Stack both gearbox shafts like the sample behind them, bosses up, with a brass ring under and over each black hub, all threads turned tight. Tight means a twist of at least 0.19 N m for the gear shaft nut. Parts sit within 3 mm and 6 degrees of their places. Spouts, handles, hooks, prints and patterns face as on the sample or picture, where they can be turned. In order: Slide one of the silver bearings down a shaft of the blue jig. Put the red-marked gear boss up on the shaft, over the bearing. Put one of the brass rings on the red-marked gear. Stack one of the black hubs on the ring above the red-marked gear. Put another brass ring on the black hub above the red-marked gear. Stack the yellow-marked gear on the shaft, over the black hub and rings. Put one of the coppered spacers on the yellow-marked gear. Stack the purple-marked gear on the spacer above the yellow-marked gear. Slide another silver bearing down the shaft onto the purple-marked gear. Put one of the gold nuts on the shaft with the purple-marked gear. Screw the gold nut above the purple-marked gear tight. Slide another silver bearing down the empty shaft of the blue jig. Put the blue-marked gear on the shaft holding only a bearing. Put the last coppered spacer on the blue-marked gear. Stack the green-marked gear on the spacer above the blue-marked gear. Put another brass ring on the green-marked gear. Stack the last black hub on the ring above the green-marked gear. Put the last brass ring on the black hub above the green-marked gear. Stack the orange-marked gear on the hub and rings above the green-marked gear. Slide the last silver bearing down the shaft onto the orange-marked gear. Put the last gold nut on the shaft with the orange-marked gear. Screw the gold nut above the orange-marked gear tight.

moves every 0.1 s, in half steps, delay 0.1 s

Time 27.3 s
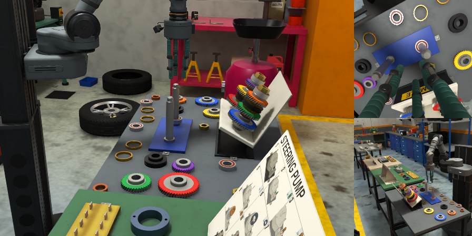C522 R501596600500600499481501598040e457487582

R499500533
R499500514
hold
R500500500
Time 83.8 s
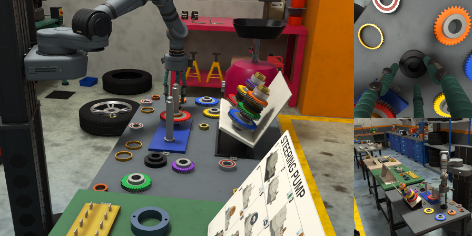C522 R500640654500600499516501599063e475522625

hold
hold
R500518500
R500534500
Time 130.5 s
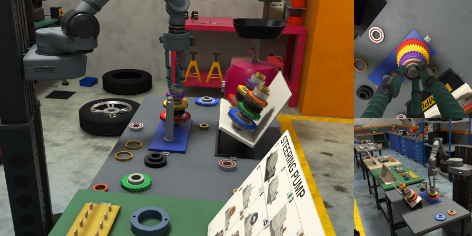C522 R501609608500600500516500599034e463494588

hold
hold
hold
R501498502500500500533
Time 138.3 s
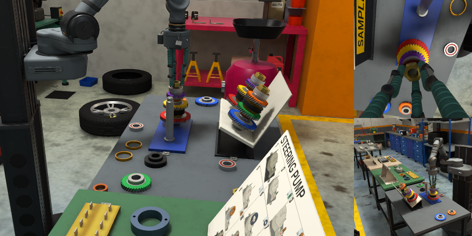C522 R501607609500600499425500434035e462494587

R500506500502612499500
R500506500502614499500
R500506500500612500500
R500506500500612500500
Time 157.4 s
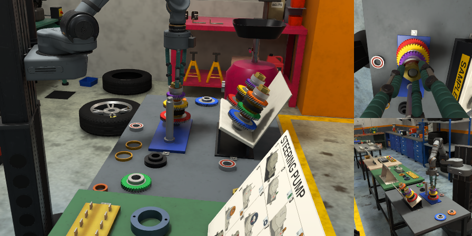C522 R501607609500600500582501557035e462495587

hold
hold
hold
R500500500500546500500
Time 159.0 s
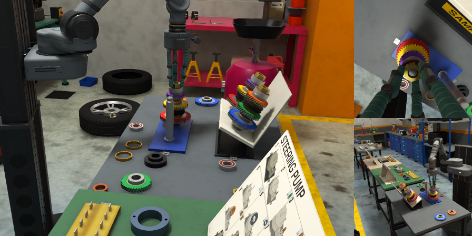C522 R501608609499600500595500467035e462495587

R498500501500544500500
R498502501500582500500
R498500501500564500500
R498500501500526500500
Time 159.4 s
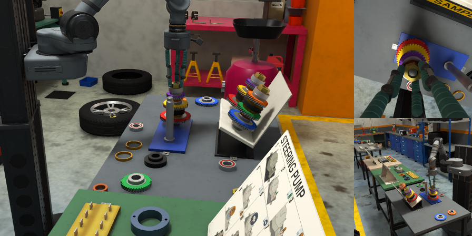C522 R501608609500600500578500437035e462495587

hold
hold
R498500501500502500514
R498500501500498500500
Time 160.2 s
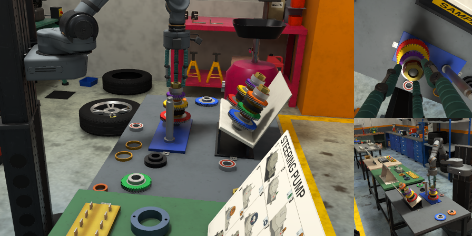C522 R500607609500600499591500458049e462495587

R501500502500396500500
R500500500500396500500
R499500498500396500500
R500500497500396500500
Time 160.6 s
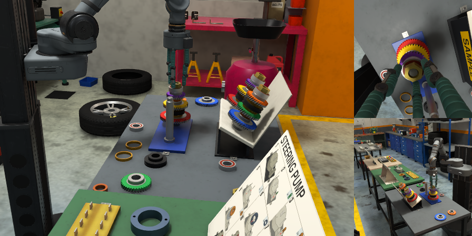C522 R500607609500600499595500532049e462495587

R502500499500396500500
R501500502500396500500
R501500502500408500500
R500500500500426500477
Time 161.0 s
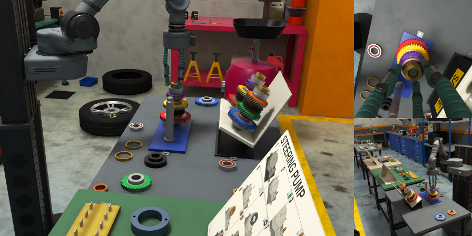C522 R501607609500600500547500589049e462494587

R500502500500456500500
R500502500500490500500
R500502500498544501500
R500500500500580500500e497506497
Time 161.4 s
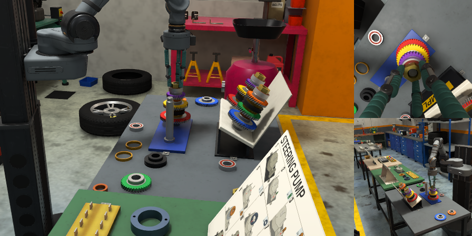C522 R501608609500600500526500596037e462494588

R500500500500564500500
hold
hold
hold
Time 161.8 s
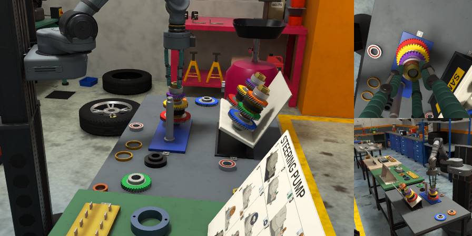C522 R501608609500600499556500583038e462495587

R500500500501506502514
R500498500
R498496501
R498496501500502500527
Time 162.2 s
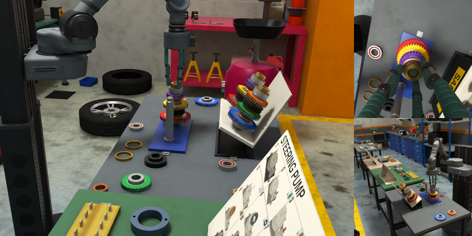C522 R501607609500600500558500582046e462495587

R493492498
R485486497500498500500
R468482493500492500500
R450486491500486500500
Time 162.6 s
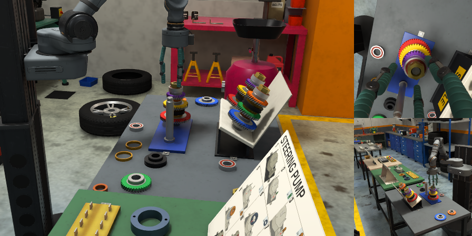C522 R498605608500600500557500582070e460493586

R437506488500484500500
R433530487500482500500
R437554488498484501500
R442570491500486503500
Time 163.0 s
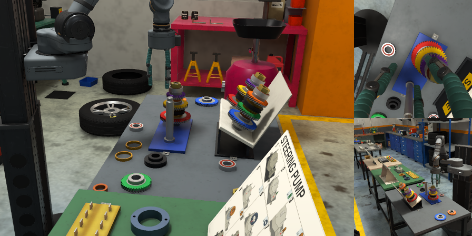C522 R485608606501600500546500589070e452490584

R445578492501486502500
R446580489500486500500
R446578489500486500500
R447578490501486502500
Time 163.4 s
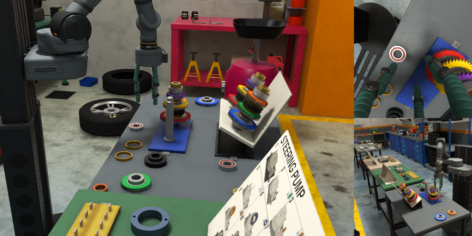C522 R473625603500600499537501593069e454496589

R452570491501488502500
R459560493500490500500
R469544495500492500500
R482524497
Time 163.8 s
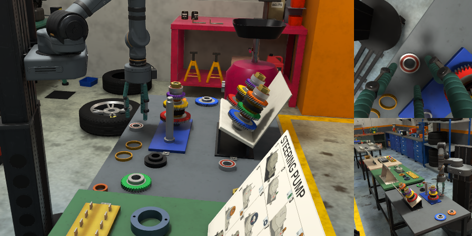C522 R463640602500600500529501596070e458506596

R493510498500498500500
hold
Re477506483
hold
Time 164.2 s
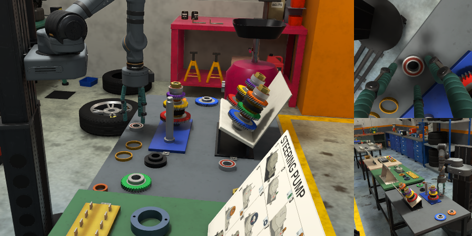C522 R462642601500600500527501596070e458509598

hold
R500514500e509512508
R500530500e522526516
R500534500e521532519
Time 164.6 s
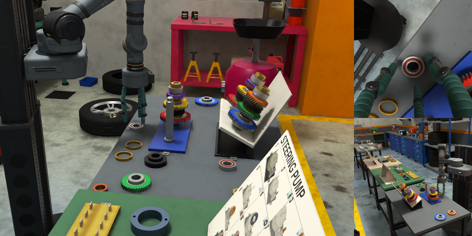C522 R462644601499600499527501596069e457510597

R498530501e514528517
R497526500
R500520500502500499476
R500512500
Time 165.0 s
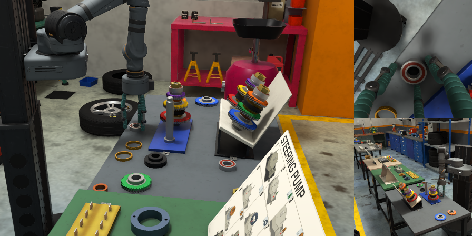C522 R461650601499600499527501596069e461517601

R500506500
hold
R500498500
R502488499
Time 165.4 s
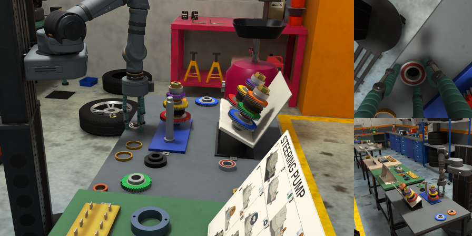C522 R462651601500600500527500596054e461518601

R503474497
R509454489
R517434483500500500490
R526418475
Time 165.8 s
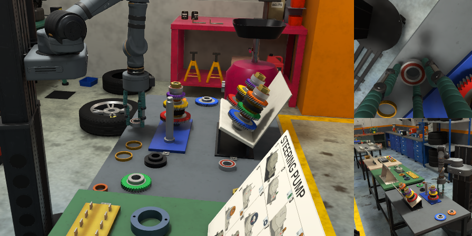C522 R463644600500600500527500596053e460513598

R534410468
R537408463
R540408460498500501500
R541408459
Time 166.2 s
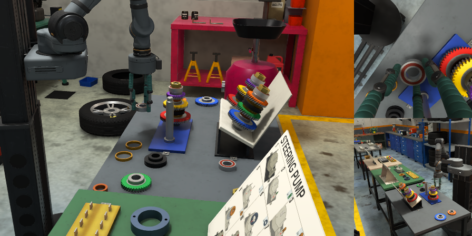C522 R471622592500600500527500596053e453493581

R543410461
R544412462
R547418457
R553436449
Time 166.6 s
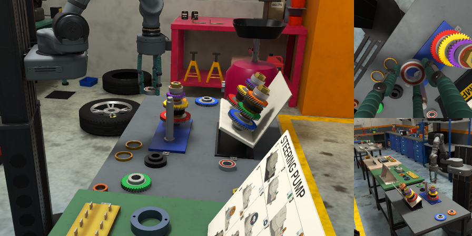C522 R479605585500600500527500596053e446486573

R560458443
R562480444
R555498450
R537506466
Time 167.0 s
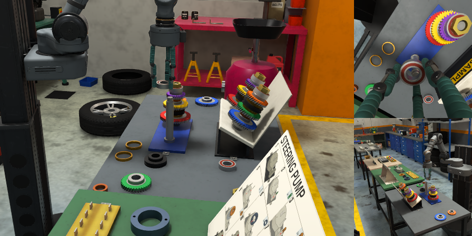C522 R491598573499600500527500596053e447485566

R520508480
R509504492
hold
hold
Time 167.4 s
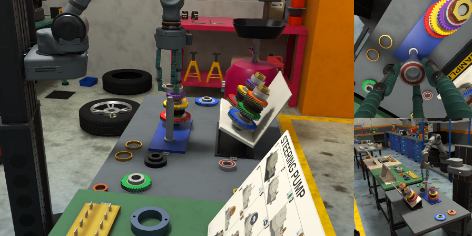C522 R495599569499600500527500596053e451487564

hold
R500518500
R500536500
R500542500
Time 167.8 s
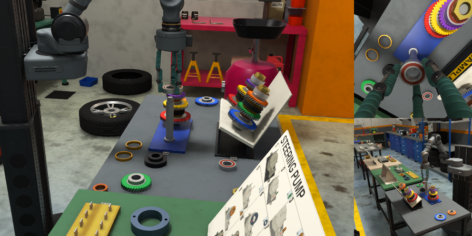C522 R495602569499600500527501596053e452488564

R500540500e517520498
R498532501
R497524500502500499521
hold
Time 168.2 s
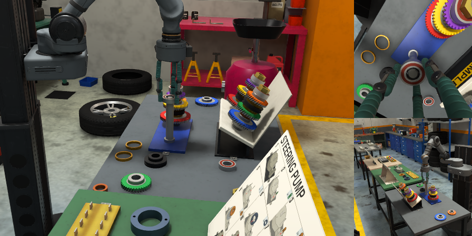C522 R496610569500600500527500596053e457492565

R499502498
R502480499
R500464500500500500469
R498472501
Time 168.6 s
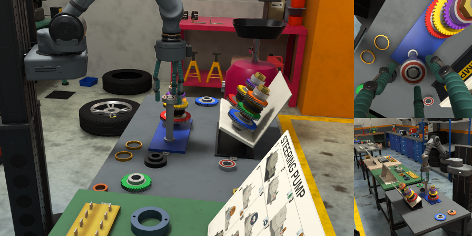C522 R496608569500600500527500596074e456491564

hold
hold
R503500500
R500498500
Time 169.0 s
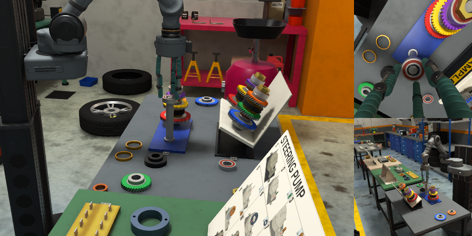C522 R495605569500600500527500596048e454490564

hold
hold
hold
R500512500
R500526500
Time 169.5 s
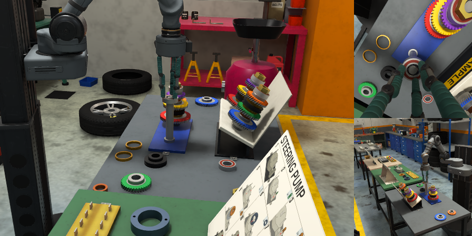C522 R495605569500600500527500596034e454490564

R500542500
R501564502
R501576502
R500574503
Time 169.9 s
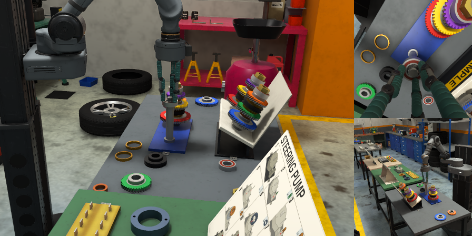C522 R495612569500600500527500596034e459494565

R500572503
R500560500
R500552500
R500550500
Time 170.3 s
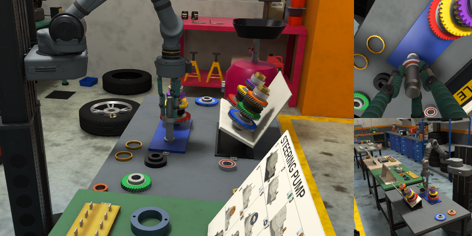C522 R496624569499600500527500596034e466500565

R500552500
R500552500
R500550500e523540502
R500546500e520540501
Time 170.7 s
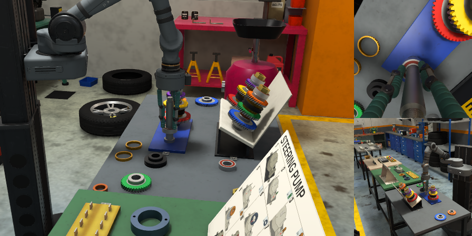C522 R495636569500600500527500596034e472508566

R500542500e517536501
R500548500e517540501
R500544500
R500534500
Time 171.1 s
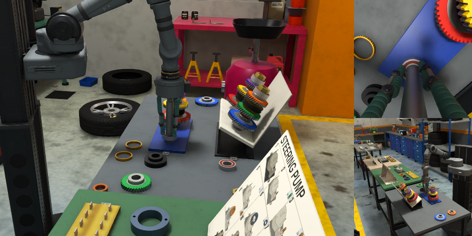C522 R496642569500600500527500596034e474513566

R500520500
R500506500
R500502500
hold
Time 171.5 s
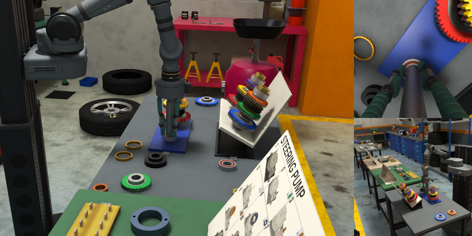C522 R496642569500600500527500596034e474513566

hold
R500498500500500500533
R500494500
R501486504
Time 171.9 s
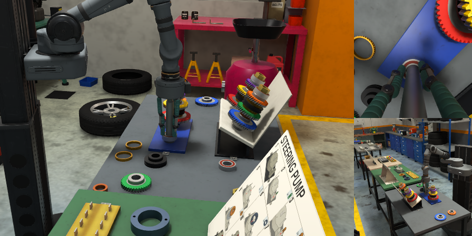C522 R495641569500600500527500596034e474513566

R502474509
R507454518
R512436529
R515422542
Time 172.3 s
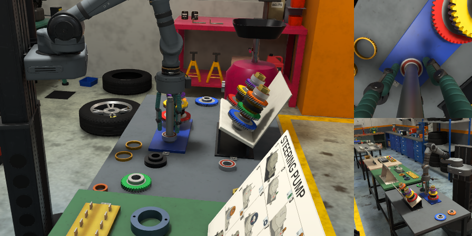C522 R496636571500600500527500596064e472508567

R517412551
R521408555
R523410557500500500500
R525420563
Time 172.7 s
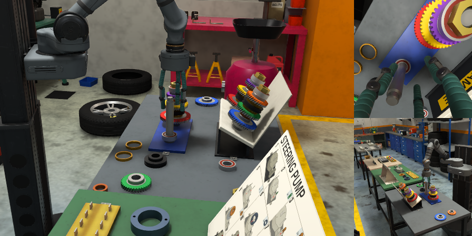C522 R500615583500600500527500596067e463494574

R527434572
R532454583
R536474593500500500500
R538492599502500499500
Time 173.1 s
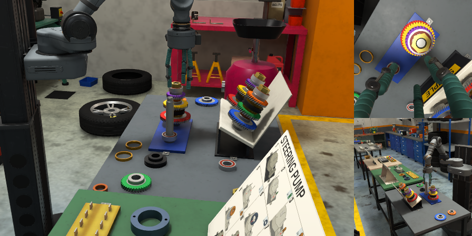C522 R506603596501600500527500596067e462492580

R539502604502500499497
R538514599e536536564
R538526599
R535540596
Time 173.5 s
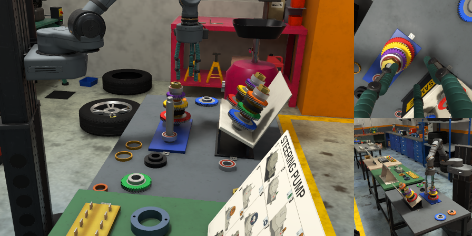C522 R515604620501600500528500596064e472499598

R536548591502500496500
R536554591
R535554589
R535556589
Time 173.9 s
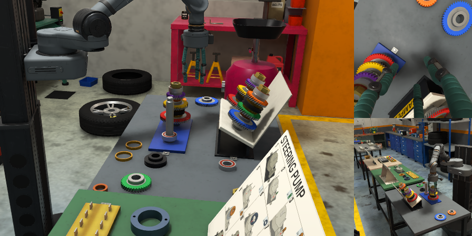C522 R521612637501600500528499596064e479507609

R536556591
R536556591
R536556591502500496500
R536556591
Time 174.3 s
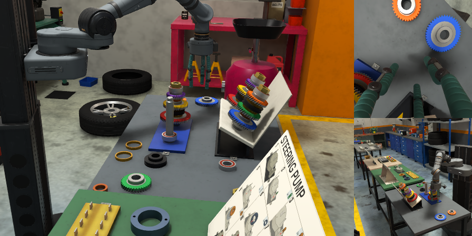C522 R528624657501600500527499596064e486522625

R537554589
R536550582
R532544570
R522532550
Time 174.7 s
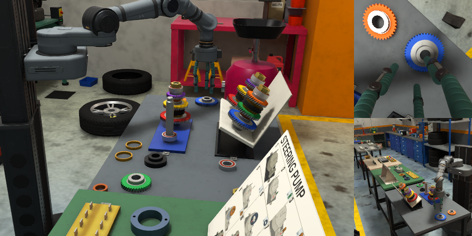C522 R535635675502600500528499596064e490540642

R515520529502498496500
R510508512
hold
R503500500502500499500
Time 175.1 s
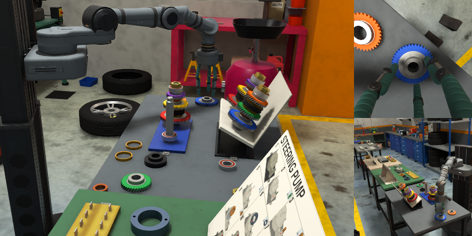C522 R538640683503600501527498596064e490551649

hold
hold
R500516500
R500534500
